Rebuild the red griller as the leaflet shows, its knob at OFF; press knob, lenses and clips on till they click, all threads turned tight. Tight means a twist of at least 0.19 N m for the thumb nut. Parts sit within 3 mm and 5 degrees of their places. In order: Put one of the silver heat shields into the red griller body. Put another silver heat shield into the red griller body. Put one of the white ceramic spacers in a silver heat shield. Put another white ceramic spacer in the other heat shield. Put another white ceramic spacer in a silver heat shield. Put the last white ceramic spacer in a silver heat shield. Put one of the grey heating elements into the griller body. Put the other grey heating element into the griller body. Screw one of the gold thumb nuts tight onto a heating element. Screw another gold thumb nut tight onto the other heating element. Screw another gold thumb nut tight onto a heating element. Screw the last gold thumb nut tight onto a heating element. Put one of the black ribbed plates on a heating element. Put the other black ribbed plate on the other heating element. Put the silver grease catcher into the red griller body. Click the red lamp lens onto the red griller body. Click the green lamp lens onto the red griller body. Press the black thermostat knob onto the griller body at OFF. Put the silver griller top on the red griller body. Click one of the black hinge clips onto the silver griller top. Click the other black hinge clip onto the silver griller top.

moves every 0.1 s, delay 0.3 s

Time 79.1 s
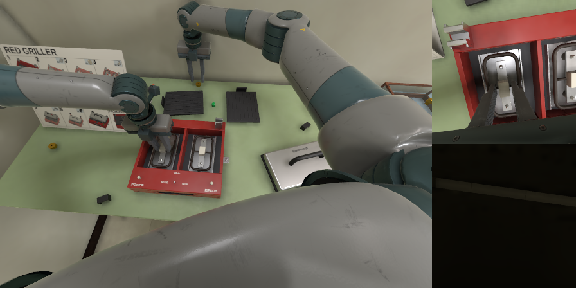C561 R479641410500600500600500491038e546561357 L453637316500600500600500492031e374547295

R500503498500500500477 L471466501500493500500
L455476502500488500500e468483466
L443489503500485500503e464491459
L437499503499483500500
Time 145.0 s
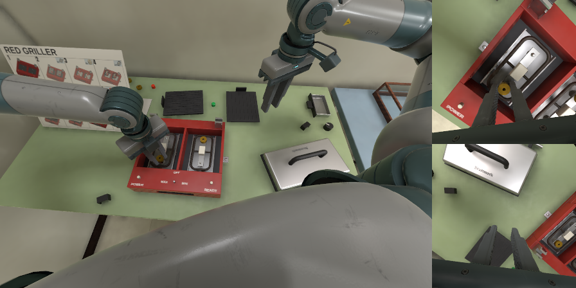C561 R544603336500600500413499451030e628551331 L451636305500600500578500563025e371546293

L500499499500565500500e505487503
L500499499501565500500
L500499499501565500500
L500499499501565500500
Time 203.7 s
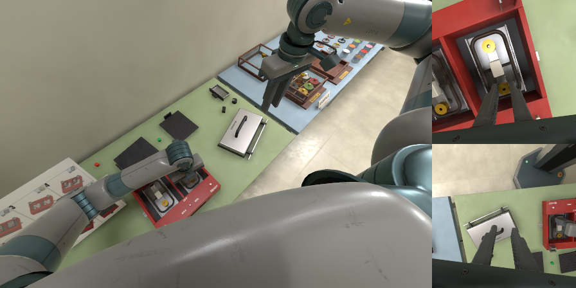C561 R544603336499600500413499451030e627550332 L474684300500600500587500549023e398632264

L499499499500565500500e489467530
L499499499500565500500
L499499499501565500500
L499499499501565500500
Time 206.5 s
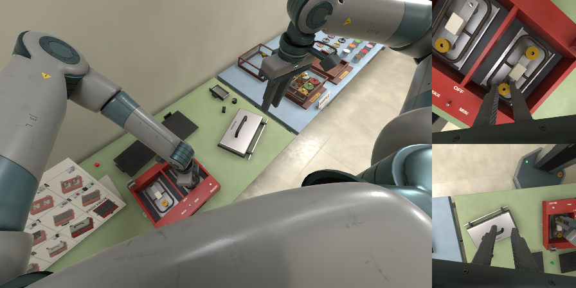C561 R544603335500600500413499451030e627550331 L473684300500600500503500600023e419554317

L500498498500499500510
L500498498500500500507
hold
hold
L499500499500493500500
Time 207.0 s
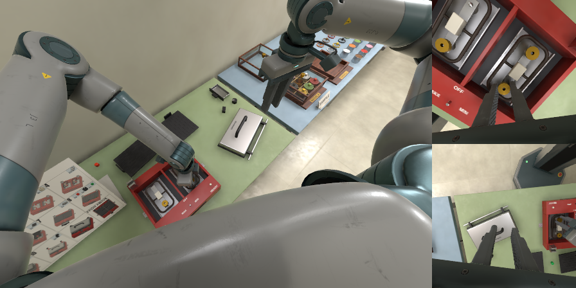C561 R544603335500600500413499451030e627550331 L474684300500600500502500600034e419554317

L499500499500472500500e476522492
L499500499500451500500
L499500499500439500500
L499499499501435500500e466538482
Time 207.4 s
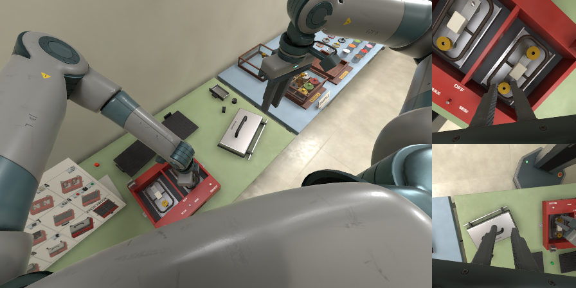C561 R544603336499600500413499451030e627550331 L473684300500600500497500600030e419554317

L499499499501435500500
L499499498501434500500
L500500499501435500500
L500500499500435499500
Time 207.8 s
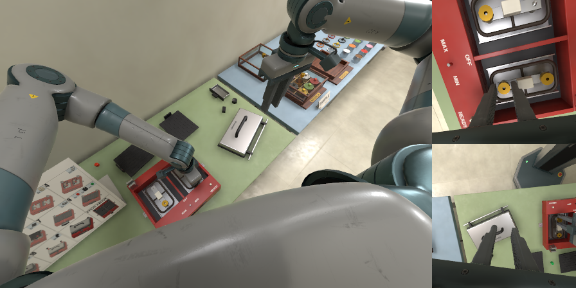C561 R544603336500600500413499451030e627550331 L474684300500600500429500571030e407566312

L499500499500435499500
L498500499500434500500
L499500499501434500500
L500500499501435500500
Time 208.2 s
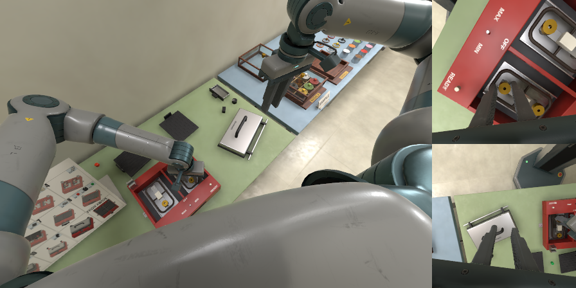C561 R544603336499600500413499451030e627550331 L474684300500600500400500496030e397580305

L500499498500435500500
L499499499500435500500
L499500499500434500500e496530478
L499500499500434500500
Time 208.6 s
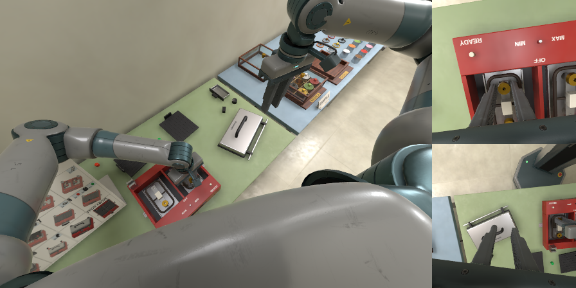C561 R544603336499600500413499451030e627551331 L474684300500600500435500424030e392592297

L499500499500434500500
L499500498500435500500
L499500499500435500500
L499500499500435500500
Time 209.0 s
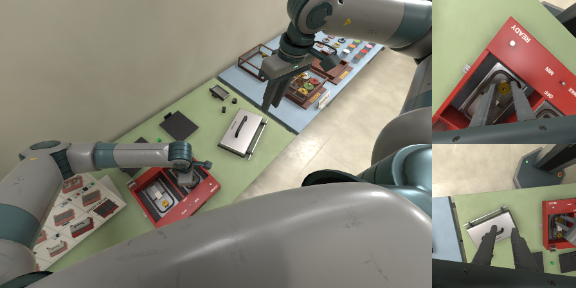C561 R544603336499600500413499451030e627550331 L474684300500600500513500401030e390604288

L499499499500434500500
L499499498500434501500e510530475
L499500499501435501500
L499500499501435500500
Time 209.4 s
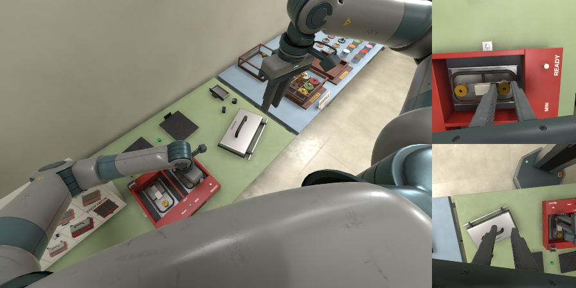C561 R544603336499600500413499451030e627551331 L474684300501600500582499442030e391616278

L500500499501435500500
L499500498500441500500e517525474
L500500498500462500500
hold
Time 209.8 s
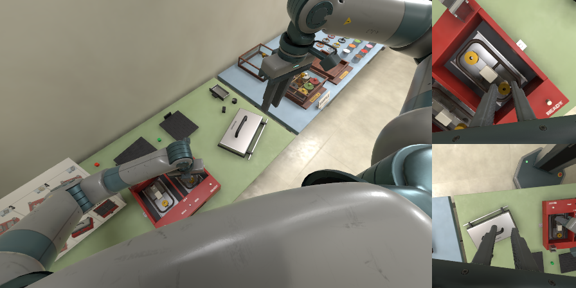C561 R544603336499600500413499451030e627550331 L473684300500600500598500521030e395627268

L500499500501496500500
L499499500501500500485
hold
L499499498500500500500
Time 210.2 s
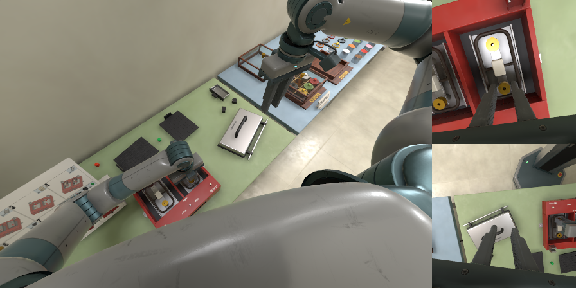C561 R544603336499600500413499451030e627551332 L473684300500600500579500561030e400634261

hold
L499499498500506500500
L499499498500525500492
L500499498500544500500
L500499498500556500500
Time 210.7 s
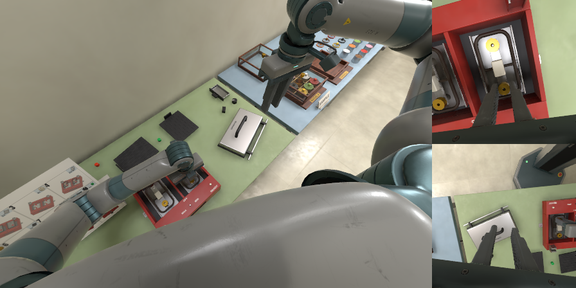C561 R544603336499600500413499451030e627550331 L473684300500600501579500561023e400634261

L499499498500559501500e485471530
L499499498500559501500
L499499498500559501500
L499499498500559501500
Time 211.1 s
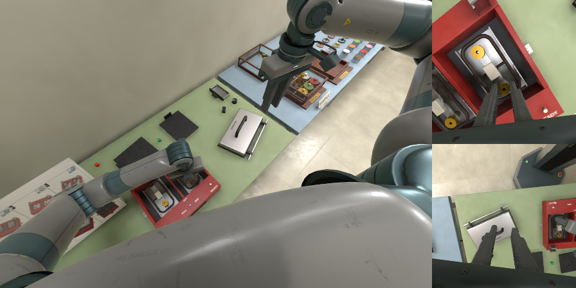C561 R544603336500600500413499451030e627550331 L474684300500600500598500521023e396629267

L499499498500559501500
L499499498500559501500e495469527
L499499498500559500500
L499499498500559500500
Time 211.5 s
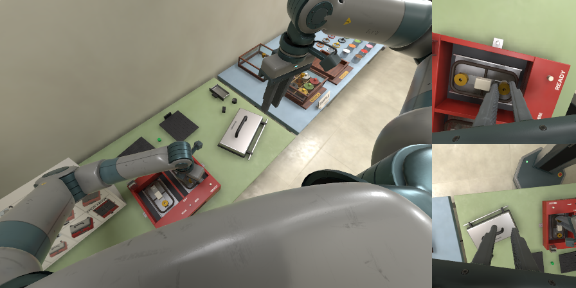C561 R544603336500600500413499451030e627550331 L474684300500600500586500449023e392618277

L499499499500558501500
L499499499501559501500
L499499499501559501500
L499499499501559500500
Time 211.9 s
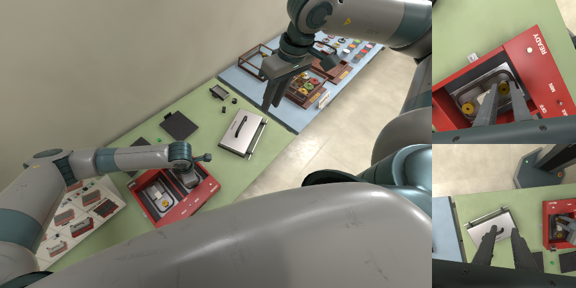C561 R544603336500600500413499451030e627550331 L474684300500600500528500404023e390607286

L499499499500559500500e506467523
L499499499500559500500
L499498499501555500500
L499498499501545500500
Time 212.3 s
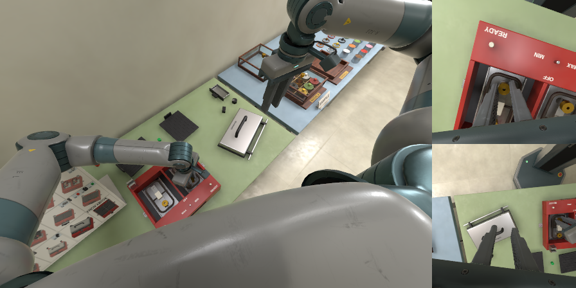C561 R544603336500600500413500451030e627550331 L474684300500600500456500410023e391597293

L499498499501535500500
L499498499501529500500
L499498499501525500500
L500498500500519501500
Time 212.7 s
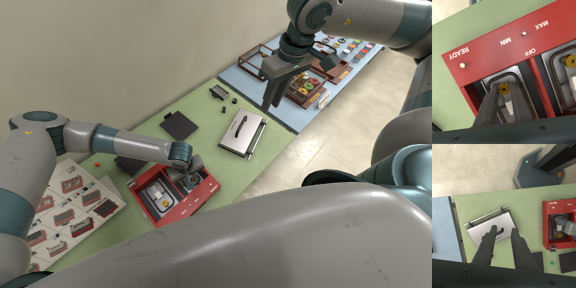C561 R544603336500600500413499451030e627550331 L473684300500600500409500458023e394587300

L499499499500493500500
hold
hold
hold
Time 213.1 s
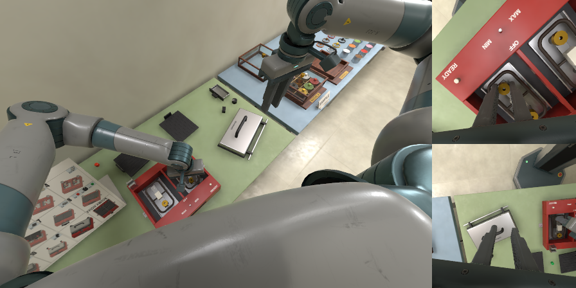C561 R544603336500600500413499451030e627550331 L473684300500600500401500489023e396582303

hold
L500499498500504500500
L500499498500509500500
L500499498500509500500
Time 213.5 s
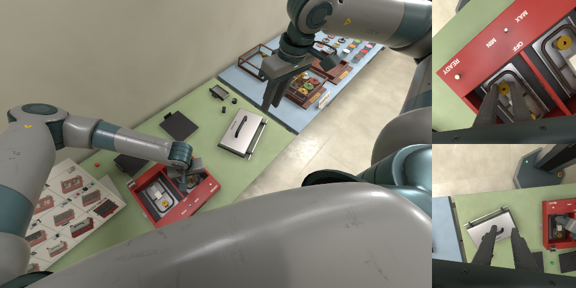C561 R544603336499600500413499451030e627550331 L473684300500600500402500478023e395584302

hold
hold
hold
L499499499500501500510
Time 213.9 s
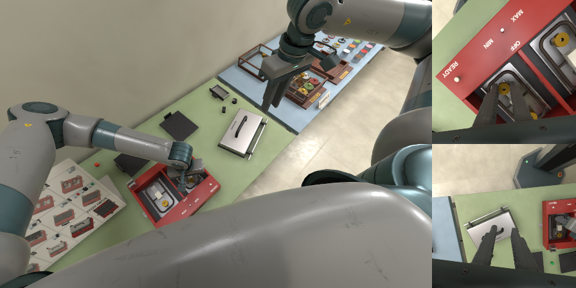C561 R544603336500600500413499451030e627550331 L474684300500600500401500485023e396583303

L499499499500501500507
L499499499
hold
hold
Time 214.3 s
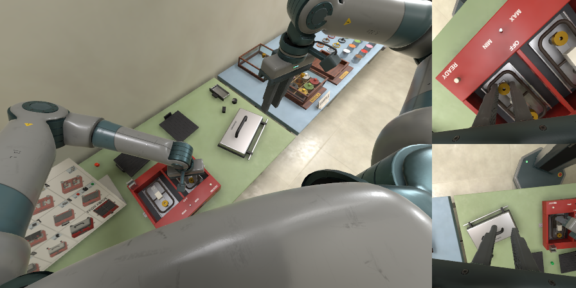C561 R544603336500600500413499451030e627550331 L474684300500600500401500486034e396583303

hold
L499493499
L499481499
L495466502500497500500
L489452507500492500500
L477452519500485500500
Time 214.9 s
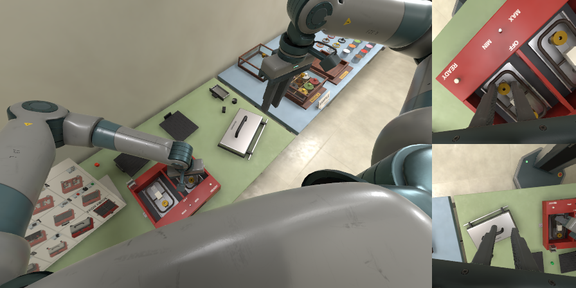C561 R544603336500600500413499451030e627550331 L473684300500600500401500487030e396582303

L463464530500476500500
L452479539500468499500
L446490544500464499500
L444494547500463500503
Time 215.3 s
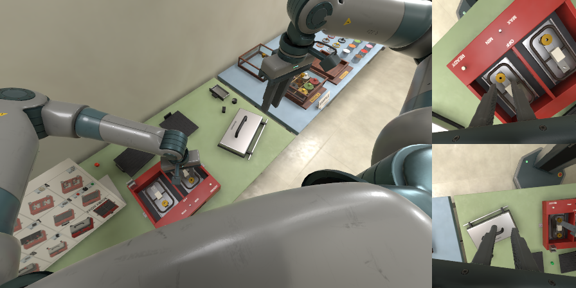C561 R544603336499600500413499451030e627550331 L470669303500600501402500478030e390572304

L444496546500462500500
L443495544500462500500e476493480
L441496541500461500500e477493480
L437495536500459500500
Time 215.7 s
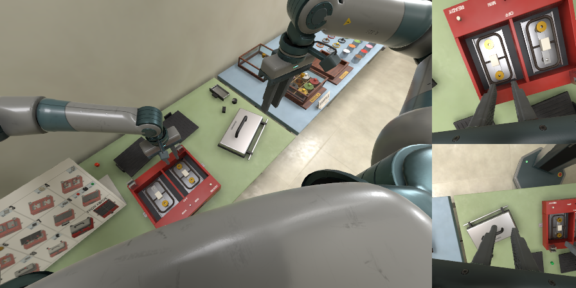C561 R544603336500600500413499451030e628550331 L452664319501600500420501440033e376566295

L434496530500457501500
L431495521500456501503
L430496511500456501500
L429495501501456500500e473496466
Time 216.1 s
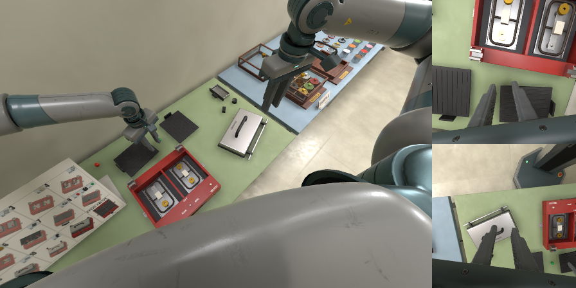C561 R544603336499600500413499451030e627550331 L431662334501600500459500409033e366564287

L429496491501456500500e473494464
L430495483501457500500
L432495475500458501500
L433495469500460501500
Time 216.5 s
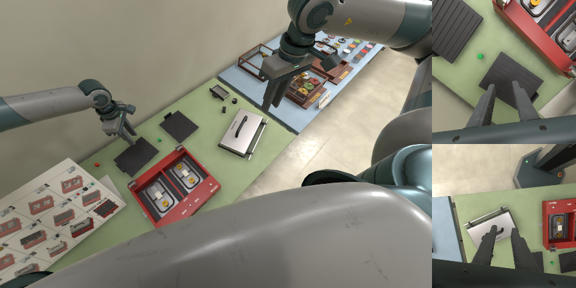C561 R544603335499600500413499451030e628550331 L406661340501600500514499401036e357563276

L435496465499462500500
L437497462499463500503e480495453
L438498462500463500500e483494455
L442501464500465500500
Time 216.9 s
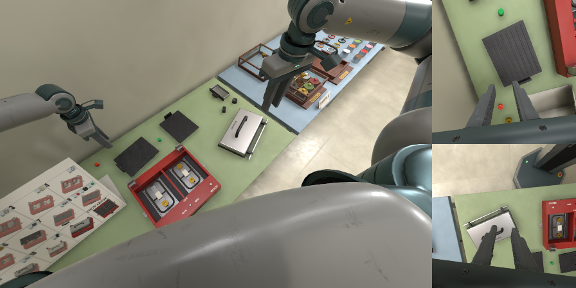C561 R544603336499600500413499451030e628550331 L381659333500600501563500422036e347561260

L447507467500468500500
L457516472499474500500
L470525480500482501500
L482531488500489501500
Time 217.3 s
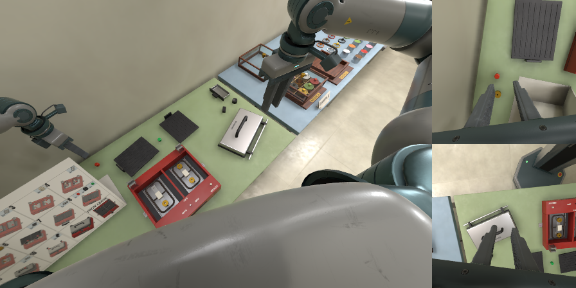C561 R544603336500600500413499451030e628550331 L358659320501600501591500459039e340559242

L492533494500494501500
L497533498e505514512
L500533499e506515514
L500529499e505512511
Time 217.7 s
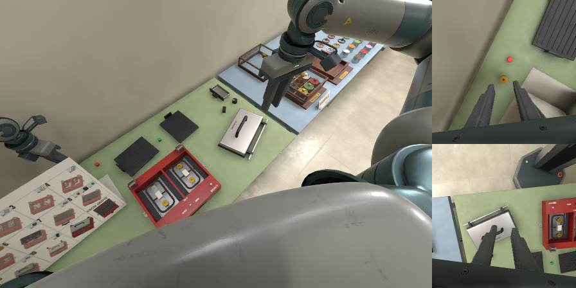C561 R544603336500600500413500451030e628550332 L345667312501600500599499485039e339562235

L501524498
L501514499
L501506499
hold
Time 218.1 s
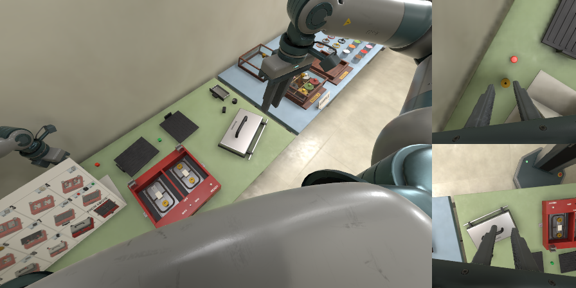C561 R544603336500600500413500451030e628551331 L344680312500600500599499487039e341568238

hold
hold
hold
hold
